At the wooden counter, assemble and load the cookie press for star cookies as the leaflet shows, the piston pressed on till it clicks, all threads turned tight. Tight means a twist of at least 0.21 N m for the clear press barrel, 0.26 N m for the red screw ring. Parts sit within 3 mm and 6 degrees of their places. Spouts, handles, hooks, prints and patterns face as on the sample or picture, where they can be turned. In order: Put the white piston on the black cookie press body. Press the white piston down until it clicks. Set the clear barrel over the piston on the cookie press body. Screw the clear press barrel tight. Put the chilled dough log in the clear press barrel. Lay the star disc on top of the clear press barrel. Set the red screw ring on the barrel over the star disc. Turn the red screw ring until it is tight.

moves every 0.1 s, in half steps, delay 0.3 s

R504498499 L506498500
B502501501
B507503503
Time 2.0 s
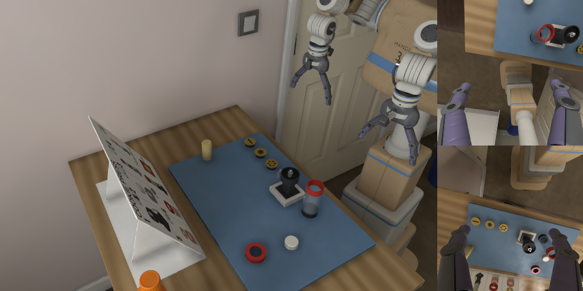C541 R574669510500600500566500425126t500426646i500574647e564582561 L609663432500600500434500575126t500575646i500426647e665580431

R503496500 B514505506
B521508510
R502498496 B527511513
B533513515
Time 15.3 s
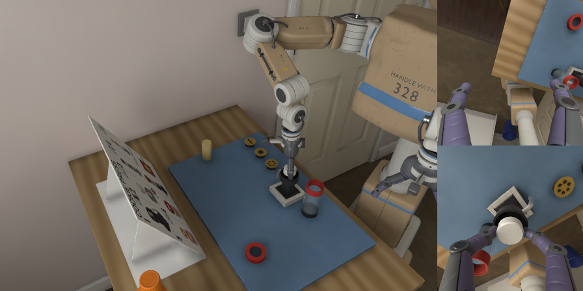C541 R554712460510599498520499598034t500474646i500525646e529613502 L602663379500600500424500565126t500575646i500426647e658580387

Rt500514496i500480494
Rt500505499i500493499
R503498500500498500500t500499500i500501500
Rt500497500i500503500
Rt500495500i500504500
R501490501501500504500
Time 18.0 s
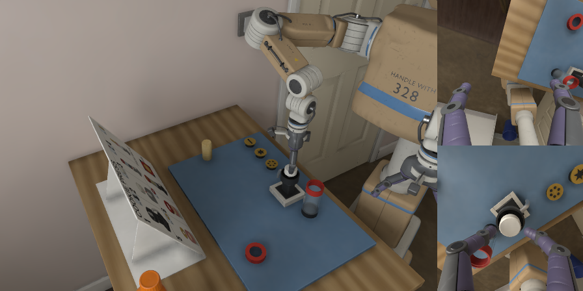C541 R554705460500600500520500598040t500472646i500528646e530607499 L602663379500600500424500565126t500575646i500426647e658580387

Rt500505500i500496500
Rt500505500i500496500
Rt500505500i500496500
Rt500505500i500496500
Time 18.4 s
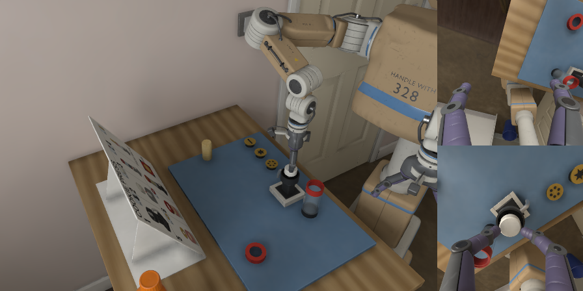C541 R554705460500600500520500598029t500478646i500524646e530607499 L602663379500600500424500565126t500575646i500426647e658580387

Rt500505500i500496500
Rt500504500i500496500
Rt500504500i500496500
Rt500504500i500496500
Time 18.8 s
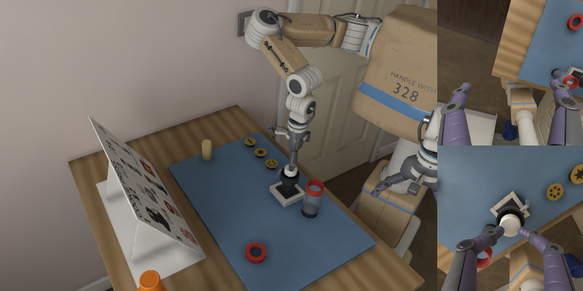C541 R554705460500600500520500598019t500484646i500519646e530607499 L602663379500600500424500565126t500575646i500426647e658580387

Rt500504500i500496500
Rt500505500i500496500
Rt500505500i500496500
Rt500505500i500496500
Ri500496500
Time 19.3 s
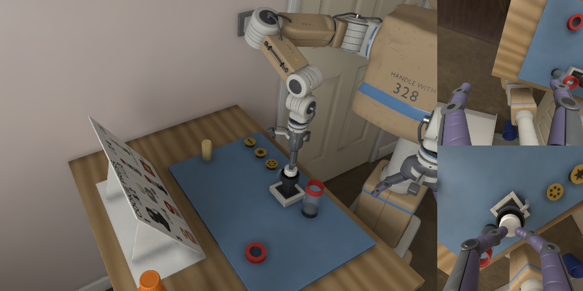C541 R554705460500600500520500598008t500490646i500514646e530607499 L602663379500600500424500565126t500575646i500426647e658580387

Ri500496500
Ri500495500
Ri500495500
Ri500498499
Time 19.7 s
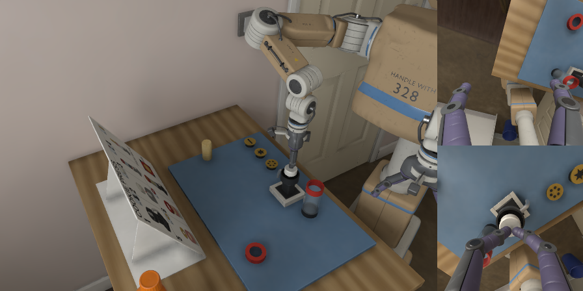C541 R554705460500600500520500598000t500495646i500510647e530607499 L602663379500600500424500565126t500575646i500426647e658580387

Rt500505498i500494497
Rt500505498
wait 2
R503500500
R503506500
R504510502t500503498i500495498
R504512502
R503516500t500508496i500487494
R503520500t500521488i500470482
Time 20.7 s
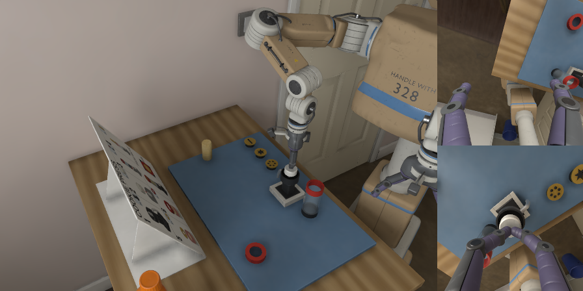C541 R554706460500600500520500598000t500495646i500508647e530608499 L602663379500600500424500565126t500575646i500426647e658580387

R504522502t500530480i500457468
Rt500531478i500457466
R504518504t500530480i500457467
Rt500529480
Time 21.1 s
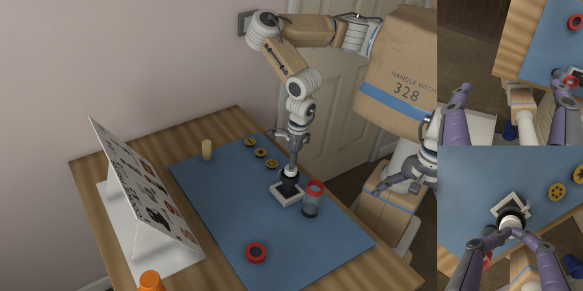C541 R554707460499600499520501598000t500497644i500507645e530609498 L603663380500600500424500565126t500575646i500426647e658580387

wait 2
R504508504
R504500504
R504490504
R504482504
